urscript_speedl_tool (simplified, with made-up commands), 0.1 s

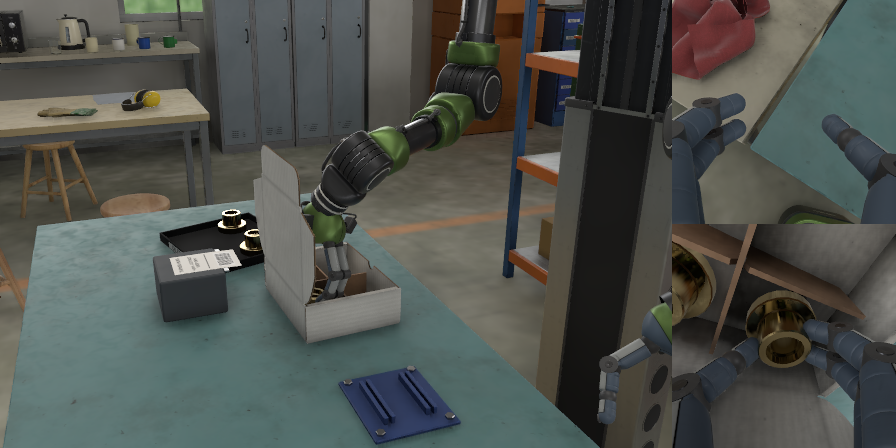R -42 509 1014, -11 96 -25, 80 -7 -59, 32, tips 0 -26 144, 12 23 146, -12 23 146. L 324 464 600, -50 71 -49, -73 -4 69, 62, tips 0 40 145, 12 -39 147, -12 -39 147. Base. Camera 562, 0 36 93, 100 1 0

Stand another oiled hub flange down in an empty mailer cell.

right: speedl(in_tool([0.003, -0.003, 0.021, 0.00, 0.00, 0.00]), a=5)
right: rq_move(221)
right: set_thumb([0.000, 0.000, 0.000])
right: set_index([0.000, 0.000, 0.000])
right: set_middle([0.000, 0.000, 0.000])
left: speedl(in_tool([0.000, 0.000, 0.000, 0.00, 0.00, 0.00]), a=5)
left: rq_move(129)
left: set_thumb([0.000, 0.000, 0.000])
left: set_index([0.000, 0.000, 0.000])
left: set_middle([0.000, 0.000, 0.000])
set_base([0.000, 0.000, 0.00])
